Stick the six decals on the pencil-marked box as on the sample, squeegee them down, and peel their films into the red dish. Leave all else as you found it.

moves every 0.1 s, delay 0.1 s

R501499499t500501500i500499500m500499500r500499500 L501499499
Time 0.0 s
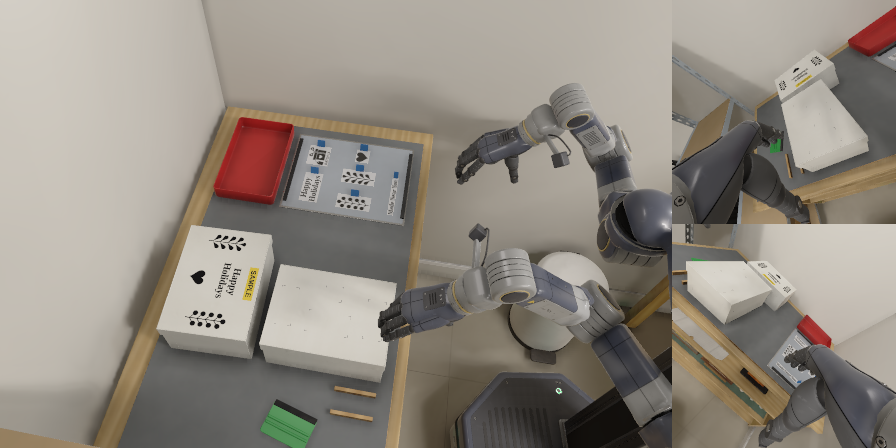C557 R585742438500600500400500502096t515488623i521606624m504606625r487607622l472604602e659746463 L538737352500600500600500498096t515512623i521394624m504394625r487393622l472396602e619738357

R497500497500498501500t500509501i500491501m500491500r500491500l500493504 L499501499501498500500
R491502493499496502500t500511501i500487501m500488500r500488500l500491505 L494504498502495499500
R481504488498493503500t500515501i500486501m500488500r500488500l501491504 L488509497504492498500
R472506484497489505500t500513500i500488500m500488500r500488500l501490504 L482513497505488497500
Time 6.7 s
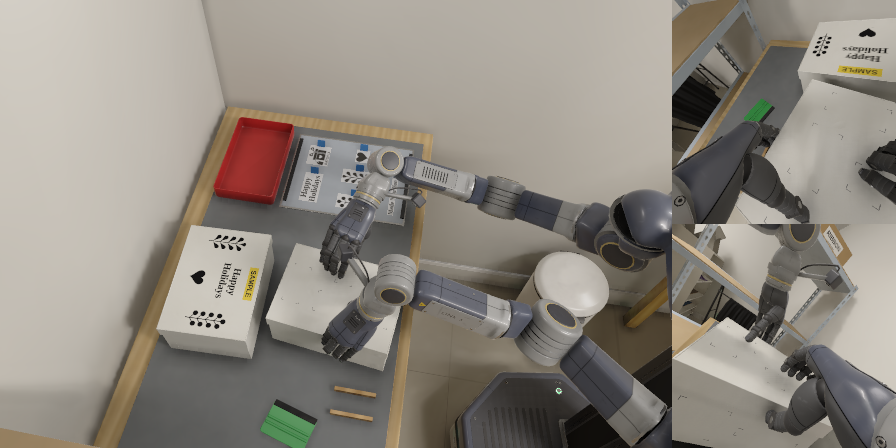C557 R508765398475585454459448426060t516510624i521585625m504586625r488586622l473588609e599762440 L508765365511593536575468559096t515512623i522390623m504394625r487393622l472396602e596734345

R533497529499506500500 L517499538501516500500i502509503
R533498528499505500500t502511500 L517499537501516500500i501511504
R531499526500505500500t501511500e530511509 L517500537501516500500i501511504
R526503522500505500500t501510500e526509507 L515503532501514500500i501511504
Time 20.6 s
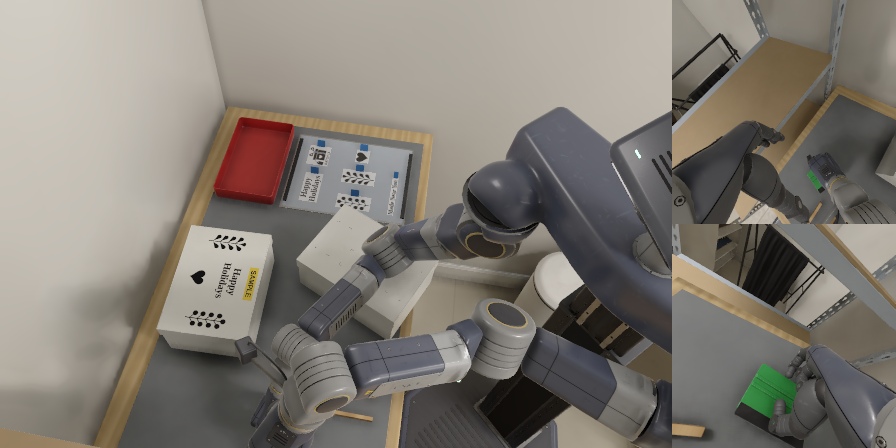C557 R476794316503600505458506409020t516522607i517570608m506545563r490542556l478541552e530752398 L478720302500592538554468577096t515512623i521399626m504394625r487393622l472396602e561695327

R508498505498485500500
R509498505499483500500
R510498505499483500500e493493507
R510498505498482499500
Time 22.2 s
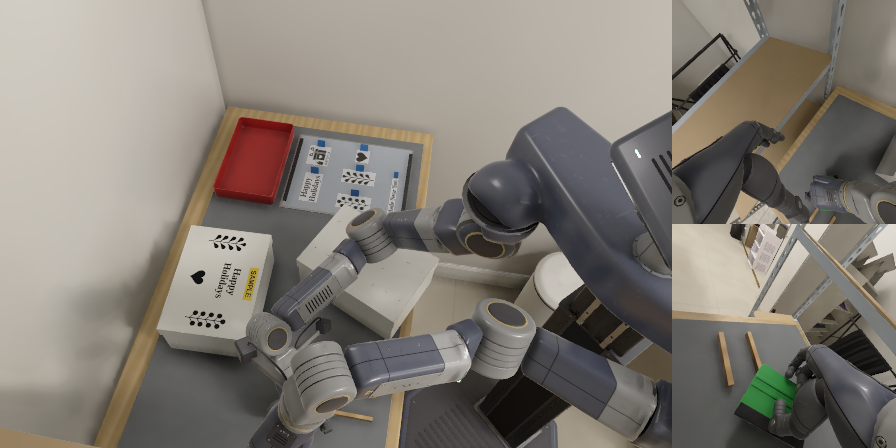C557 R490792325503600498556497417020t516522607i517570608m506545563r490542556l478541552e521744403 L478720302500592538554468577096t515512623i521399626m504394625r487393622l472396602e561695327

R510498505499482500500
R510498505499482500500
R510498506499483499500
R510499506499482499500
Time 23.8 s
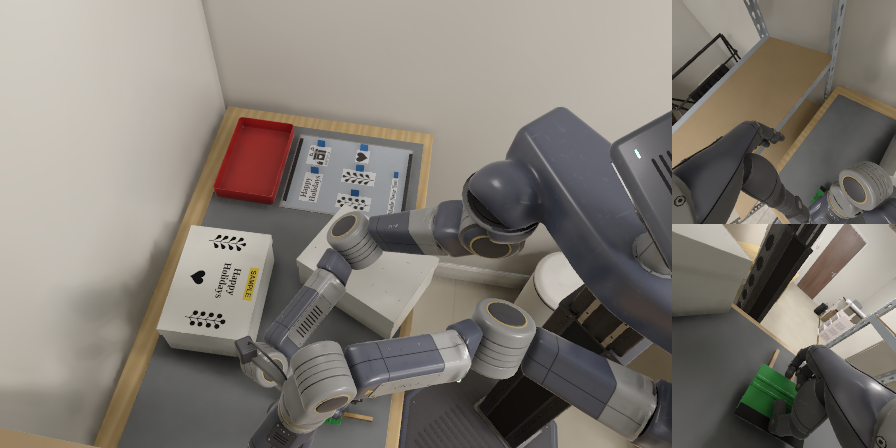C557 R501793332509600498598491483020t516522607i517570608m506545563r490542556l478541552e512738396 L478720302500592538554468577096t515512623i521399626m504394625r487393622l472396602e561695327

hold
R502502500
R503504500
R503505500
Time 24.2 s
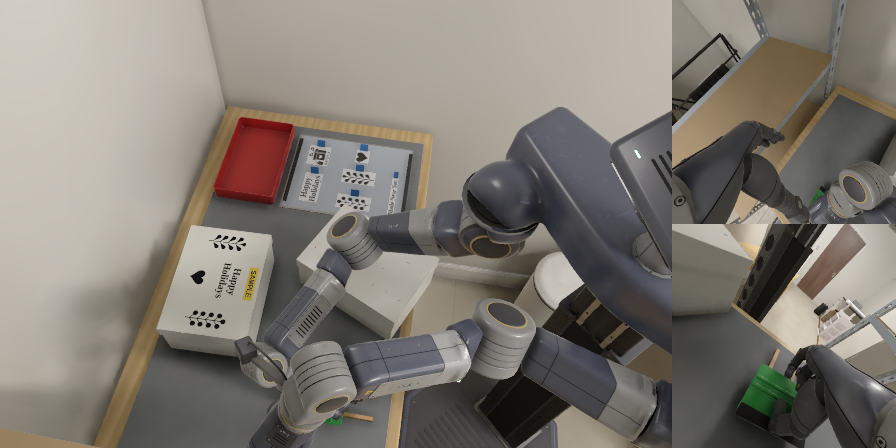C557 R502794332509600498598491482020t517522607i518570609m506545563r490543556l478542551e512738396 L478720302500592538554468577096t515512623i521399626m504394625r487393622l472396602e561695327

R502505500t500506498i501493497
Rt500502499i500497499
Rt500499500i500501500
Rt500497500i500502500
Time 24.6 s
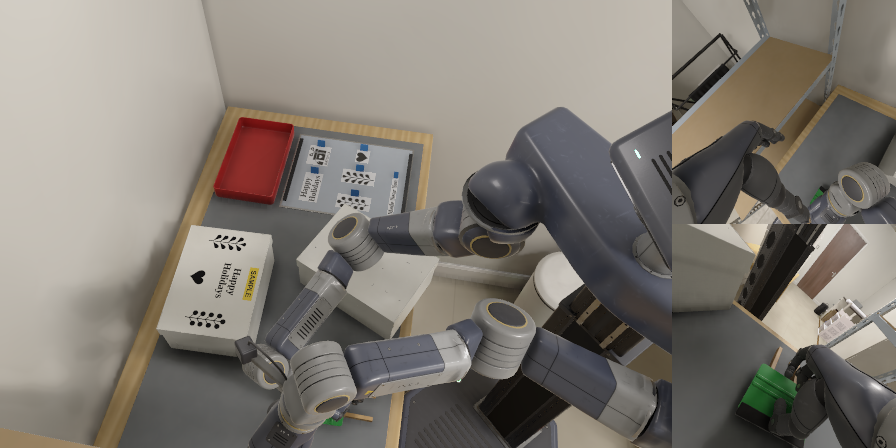C557 R502796332509600498598491482020t517522607i518570609m506545563r490543556l478542551e512739395 L478720302500592538554468577096t515512623i521399626m504394625r487393622l472396602e561695327

Rt500496500i500504500
Rt499495500i500505500
Ri499506499m500499505r500498504l501498503
Rm500498507l501497505
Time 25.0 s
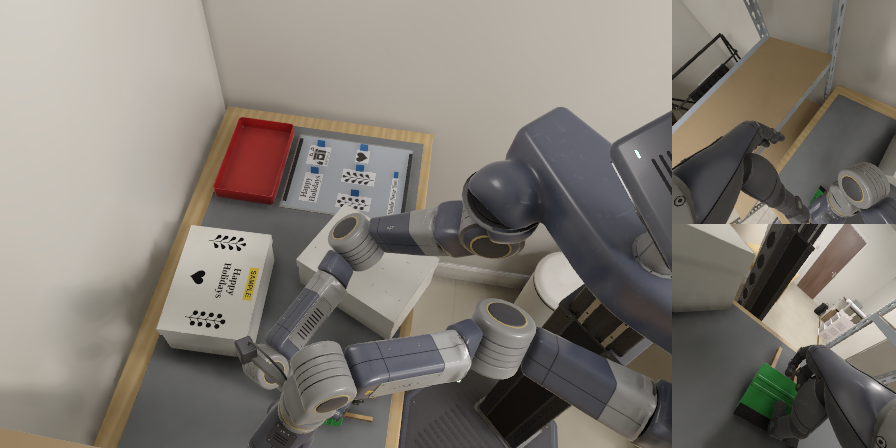C557 R502796332509600498598491482026t516518607i518574609m506545563r490543556l478542551e512739396 L478720302500592538554468577096t515512623i521399626m504394625r487393622l472396602e561695327

Rt500499500i499502499m500498508r500498507l501497505
Rm500500506r500500504l500499505
Rm500501504r500500502
Rm500501503r500500502l500501503
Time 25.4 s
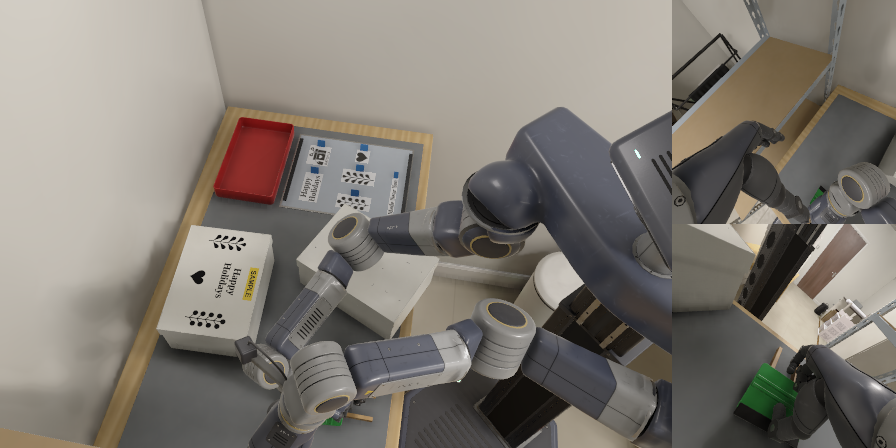C557 R502796332509600498598491482029t516516607i516578608m506543571r490541562l478539556e512739396 L478720302500592538554468577096t515512623i521399626m504394625r487393622l472396602e561695327

Rr500500502l501500502
hold
Rr500500502
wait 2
R502491500r500499501
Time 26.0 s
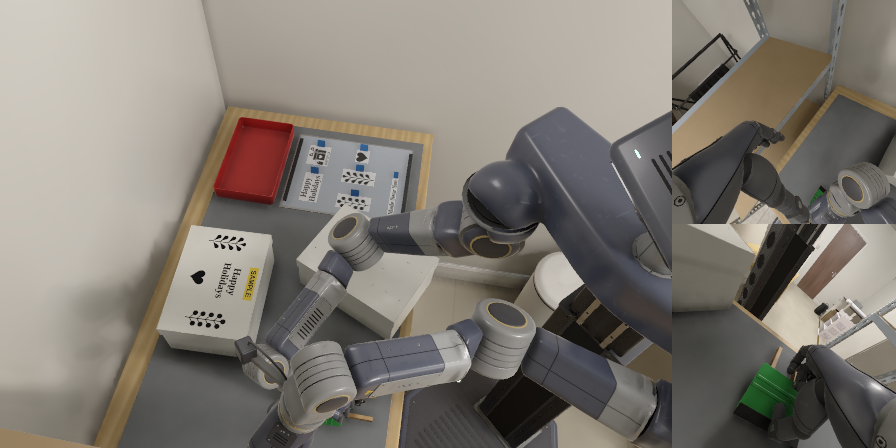C557 R502796332509600498598491482029t516516607i516578608m506544574r490541565l479539560e512739396 L478720302500592538554468577096t515512623i521399626m504394625r487393622l472396602e561695327

R502482500
R501476501501505501500
R501474500501511501500
R502479500501515501500
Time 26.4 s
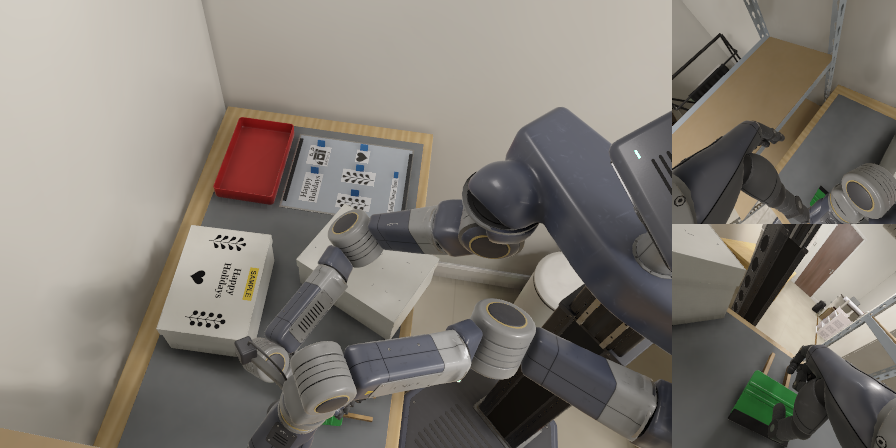C557 R502787332508600498596492475029t516516607i516578608m506544574r490540566l479539560e513738399 L478720302500592538554468577096t515512623i521399626m504394625r487393622l472396602e561695327

R502486500501517500500e508502514
R501489500501518500500
R501489500501518501500
R502489500501518501500
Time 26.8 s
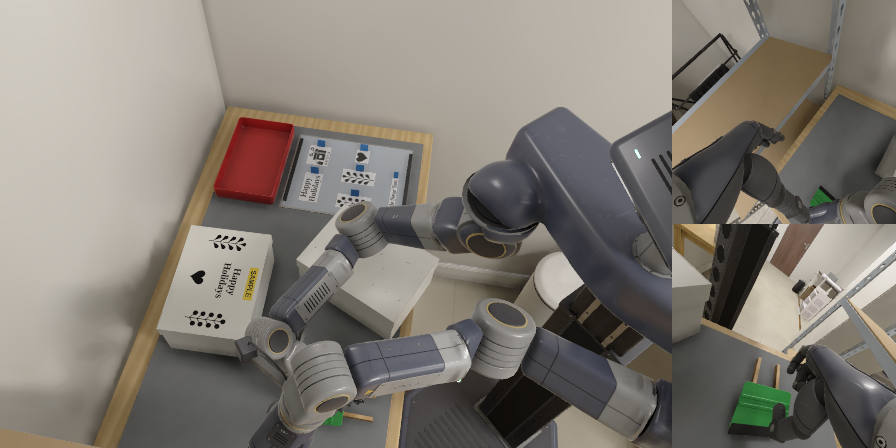C557 R502781332507600498586493450029t516516607i516578608m506544574r490540566l479539560e517740404 L478720302500592538554468577096t515512623i521399626m504394625r487393622l472396602e561695327

R502489500501518501500
R501489500500518501500
R502489500500518501500
R502489500501517501500e511503509
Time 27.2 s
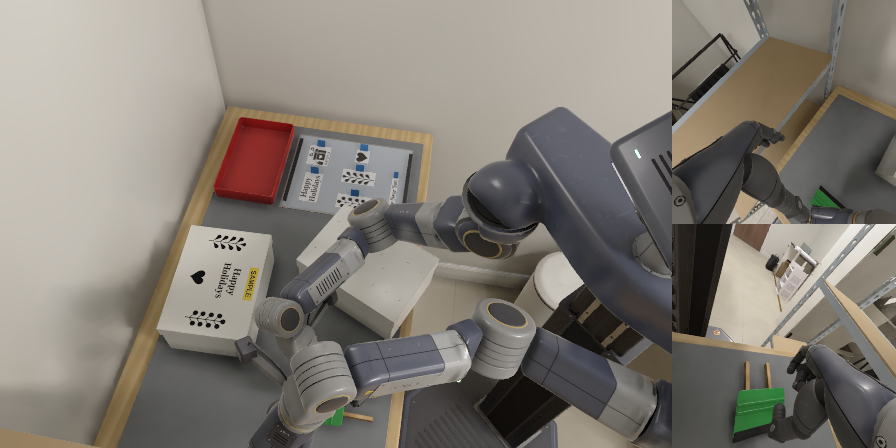C557 R502777332505600497572494431029t516516607i516578608m506544574r490540566l479539560e522742408 L478720302500592538554468577096t515512623i521399626m504394625r487393622l472396602e561695327

R502490499501517501500e510502509
R501490500501518501500
R502489500501518500500
R502489500501518500500
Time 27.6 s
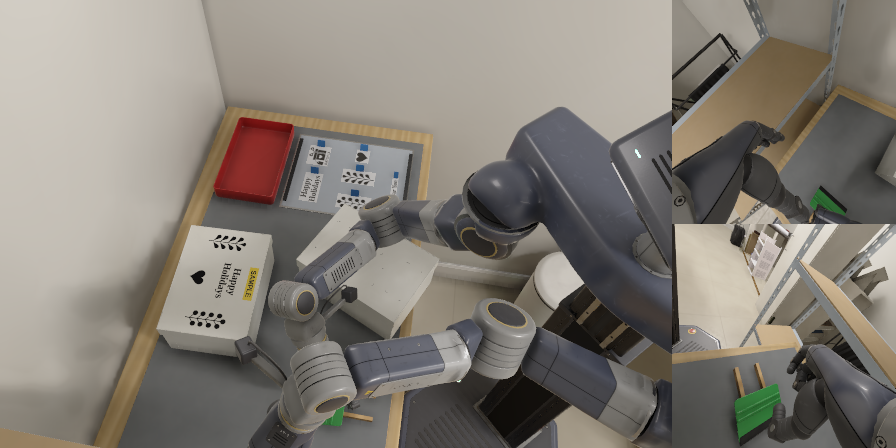C557 R502773332503600498550496414029t516516607i516578608m506544574r490540566l479539560e528744412 L478720302500592538554468577096t515512623i521399626m504394625r487393622l472396602e561695327

R501489499501517501500
R501489499501517501500
R502489500501518501500
R502489500501518501500
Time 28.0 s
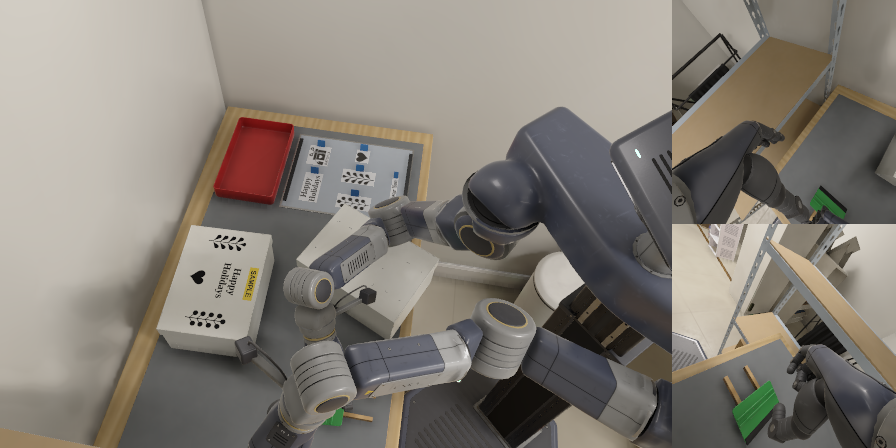C557 R502768332502600498526498403029t516516607i516578608m506544574r490540566l479539560e533747413 L478720302500592538554468577096t515512623i521399626m504394625r487393622l472396602e561695327

R502489500501517501500
R501490500501516501500e506501502
R501491499501515501500e504501502
R502493499501512501500e503501500
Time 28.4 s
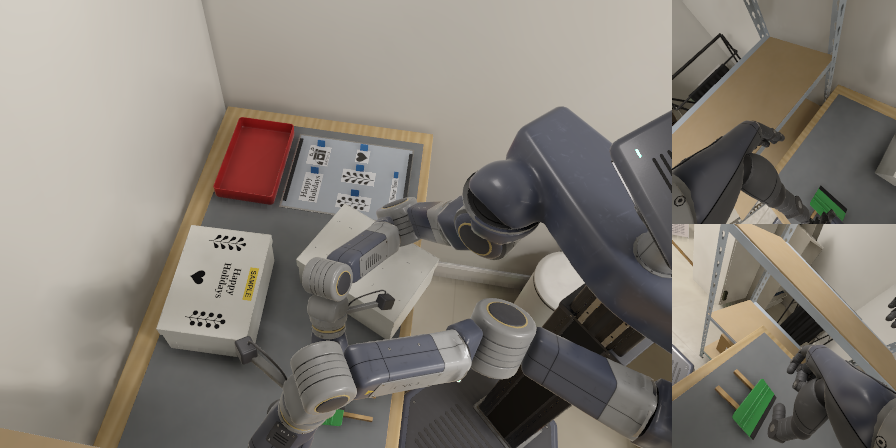C557 R502764332501600499500499400029t516516607i516578608m506544574r490540566l479539560e537749414 L478720302500592538554468577096t515512623i521399626m504394625r487393622l472396602e561695327

R502495500500508500500e502502500
hold
hold
hold
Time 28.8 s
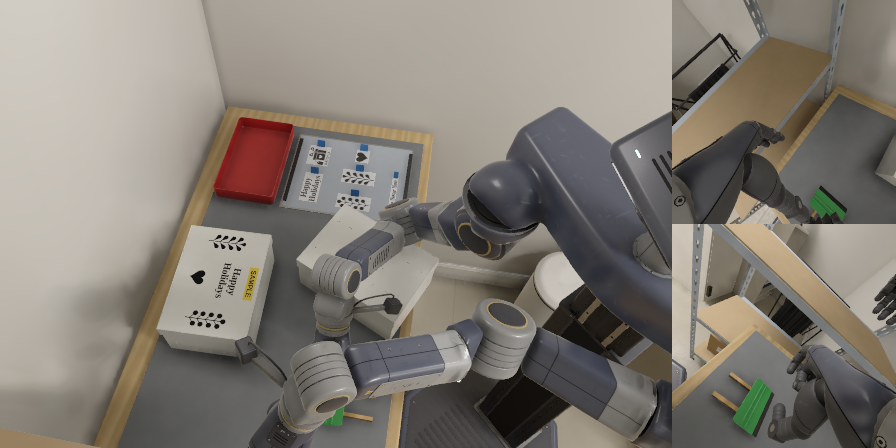C557 R502762332500600499490500401029t516516607i516578608m506544574r490540566l479539560e538749414 L478720302500592538554468577096t515512623i521399626m504394625r487393622l472396602e561695327

B496499495
B487496481
B476493463
B468491450
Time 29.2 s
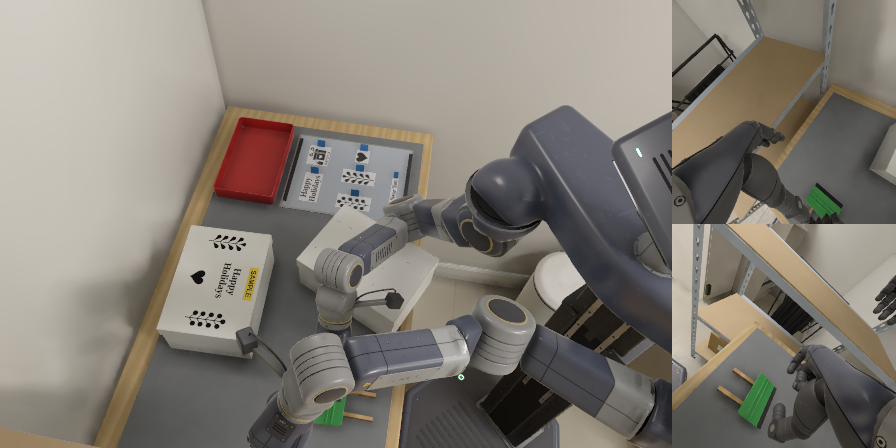C557 R504763342501600500484500401029t516516607i516578608m506544574r490540566l479539560e546749423 L478720312503592539559467574096t515512623i521399626m504394625r487393622l472396602e564695335

B465490448
B469491455
B480494470
B493497486
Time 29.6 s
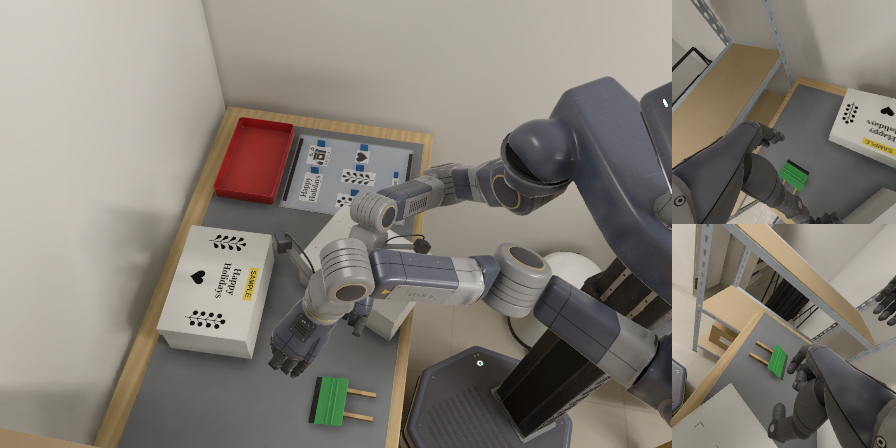C557 R516762369500600499471499404029t516516607i516578608m506544574r490540566l479539560e566749441 L487719345507593537568469566096t515512623i521399626m504394625r487393622l472396602e572695351

B500494486
B499485470
B496476453
B495472446
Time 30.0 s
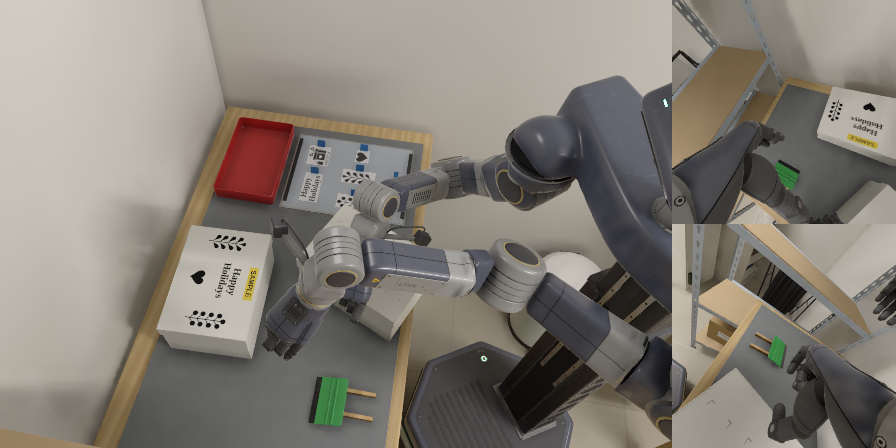C557 R514763376501600501465501406029t516516607i516578608m506544574r490540566l479539560e568749446 L482721352510592538572467561096t515512623i521399626m504394625r487393622l472396602e570695356

B495473449
B495479462
R501499493501500500500 B497489481
hold
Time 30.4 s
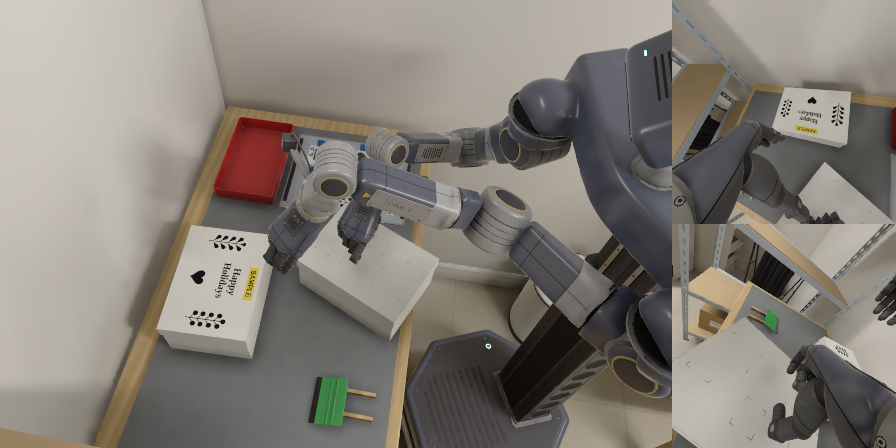C557 R517762407500600498453499412029t516516607i516578608m506544574r490540566l479539560e581749465 L483720389515593534580468551096t515512623i521399626m504394625r487393622l472396602e569695376

R500499491
R500499497
hold
hold
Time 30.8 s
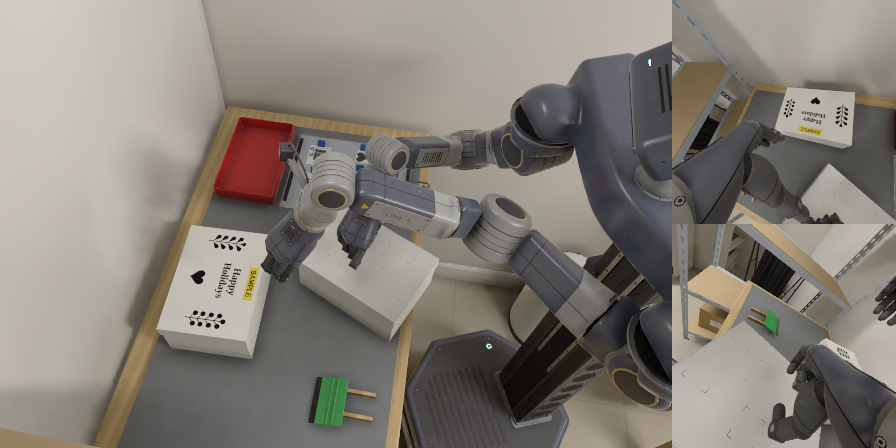C557 R516762403500600500453500412029t516516607i516578608m506544574r490540566l479539560e581749466 L482720384515592536580467551096t515512623i521399626m504394625r487393622l472396602e569695377

hold
hold
hold
hold
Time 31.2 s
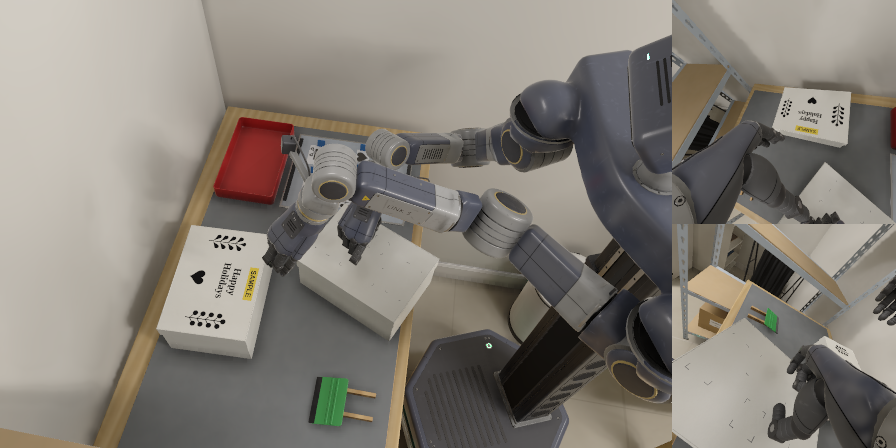C557 R516762404500600500453500412029t516516607i516578608m506544574r490540566l479539560e581749466 L483720386515592535580468551096t515512623i521399626m504394625r487393622l472396602e569695377

hold
Rt500499502i499501503
Rt502494510i498508512
Rt502485516i498519516
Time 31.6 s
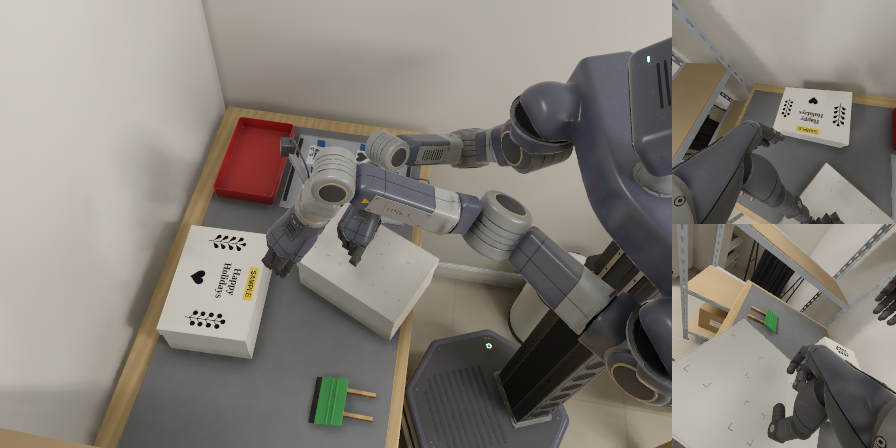C557 R516762404500600500453500412030t516516608i516579610m506544574r490540566l479539560e581749466 L483720385515592535580468551096t515512623i521399626m504394625r487393622l472396602e569695377

Rt499477514i500524512
Rt498479507i501515505
Rt500487501i501508499
Rt499494499
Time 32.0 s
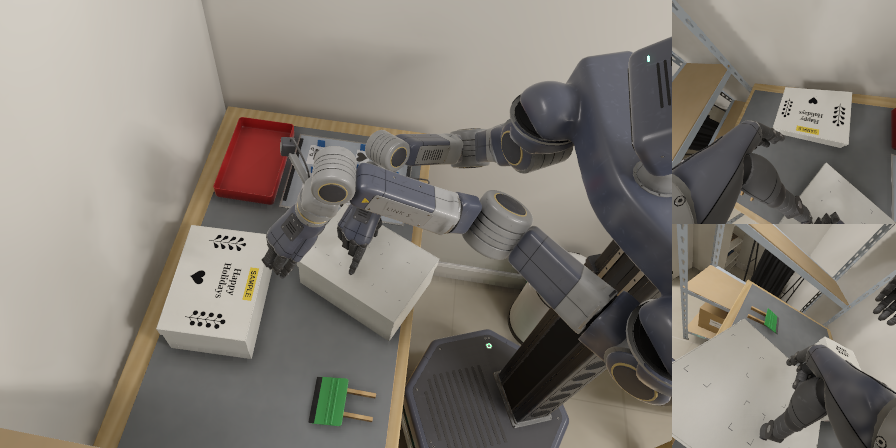C557 R516762404500600500453500412068t516490624i515603625m506544574r490540566l479539560e581749466 L482720385515592535580468551096t515512623i521399626m504394625r487393622l472396602e569695377

hold
hold
hold
hold
Le495506496
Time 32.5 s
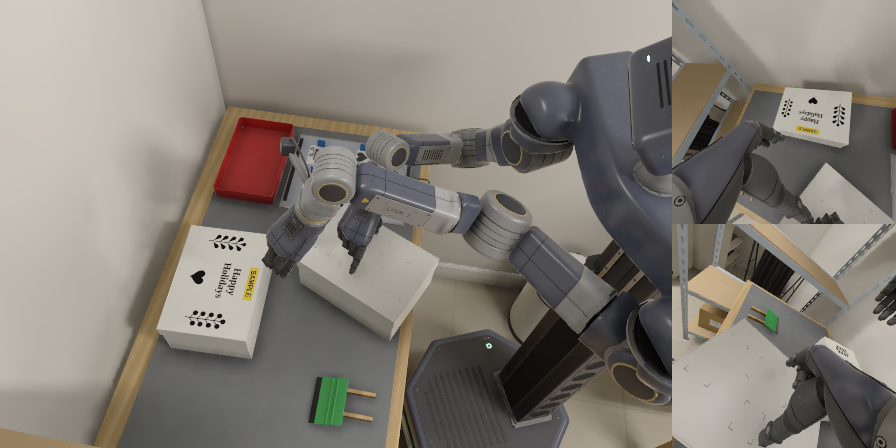C557 R516762404500600500453500412069t515488623i515601625m506544574r490540566l479539560e581749466 L483720385515592535580468551096t515512623i521399626m504394625r487393622l472396602e569695377

Le491515491
Le487519487
Le487517486
Le488516485
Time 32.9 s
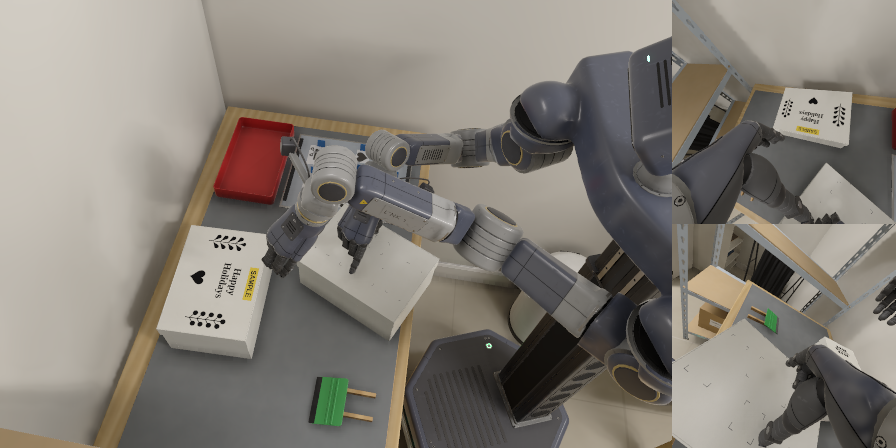C557 R516762404500600500453500412069t515488623i515601625m506544574r490540566l479539560e581749466 L482720385515593535580468551096t515512623i521399626m504394625r487393622l472396602e565702373

Le487514484
Le487513483
Le487511482
Le488509482
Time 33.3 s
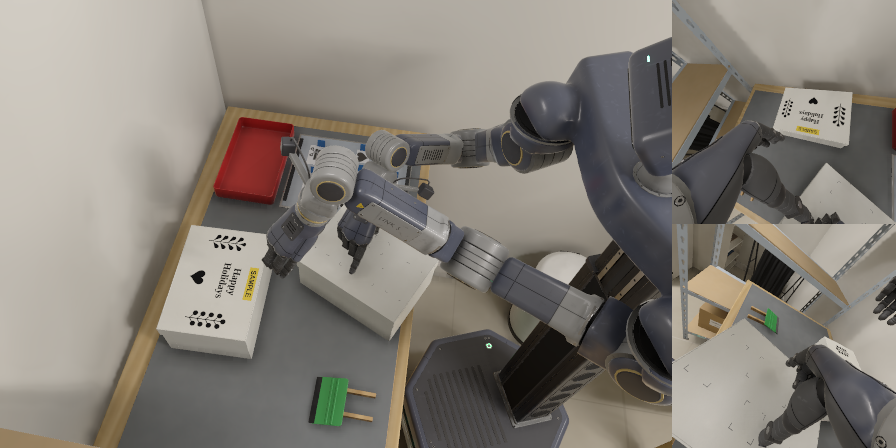C557 R516762404500600500453500412069t515488623i515601625m506544574r490540566l479539560e581749466 L483720386515593535580468551096t515512623i521399626m504394625r487393622l472396602e561707367

Le488508481
Le487506481
Le490503485
hold
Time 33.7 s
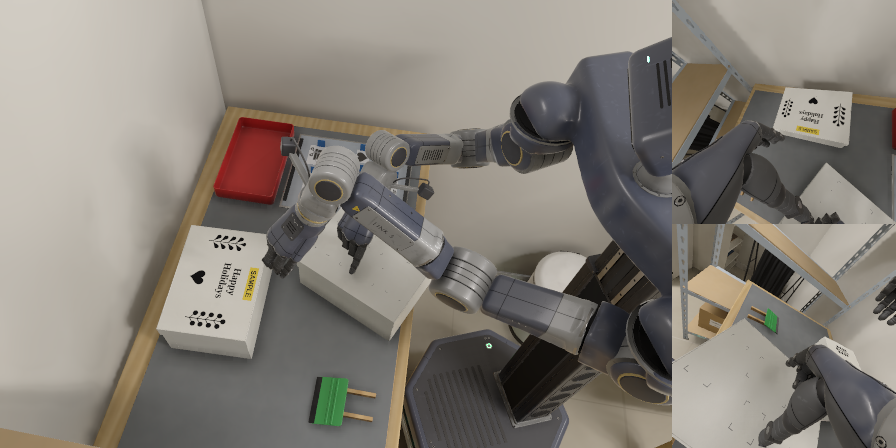C557 R516762404500600500453500412069t515488623i515601625m506544574r490540566l479539560e581749466 L483720385515593535580468551096t515512623i521399626m504394625r487393622l472396602e555712358

hold
hold
hold
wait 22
R500497507501503499500t500510501i500496500 L508499499499502502500
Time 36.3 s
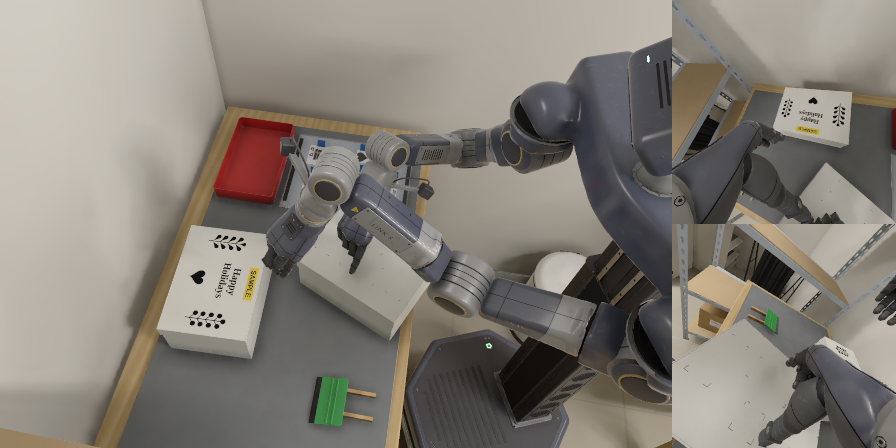C557 R516762404500600500453500412069t515488623i515601625m506544574r490540566l479539560e581749466 L483720385515592535580468551096t515512623i521399626m504394625r487393622l472396602e554712358

R499495516502507498500t500517501i500489500 L516499498497504505500
R498493526503511497500 L525499498495507508500
R497491534504514496500t500511500 L533499498494510510500
R496491536504516496500t500502500i500498499 L538499498493512511500
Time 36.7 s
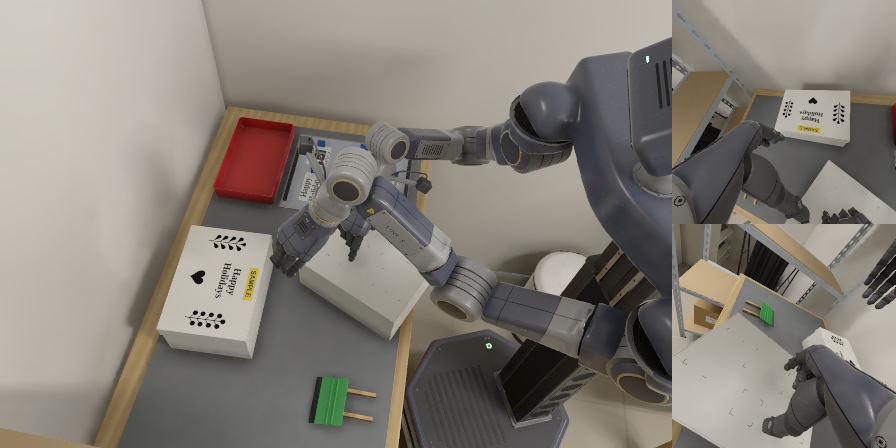C557 R515760411503600502444504417049t515503624i515591626m506544574r490540566l479539560e582748468 L488720385510595531585476547096t515512623i521399626m504394625r487393622l472396602e558719358

R495492534504517495500t500513500i500491501m500500499r500500499l500500499 L539499498493512512500
R495494530504517494500t500502500i500496500m500500501r500501500l501500500e498488511 L539499497493512512500
R495495525503517494500t500508500i500493500m500500499r500500499l500500499e496488511 L538500496492512511500
R495496521503517494500t500496500i500501499m500500501r500500501l500500501 L539500497492512512500
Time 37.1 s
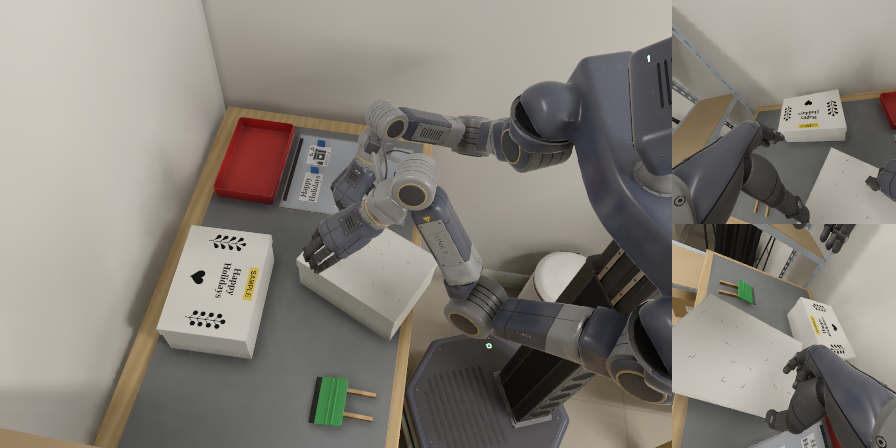C557 R514757427512599506426513434036t515512624i515584626m506544574r490540566l479539559e582744472 L504720384497598520595497532096t515512623i521399626m504394625r487393622l472396602e566733356

R496498517502517493500 L539502498493512512500
R496500513501517493500 L540506500493512512500
R495501509501517493500i500501500 L540513502493511512500
R495502505501517493500 L540522506493511512500
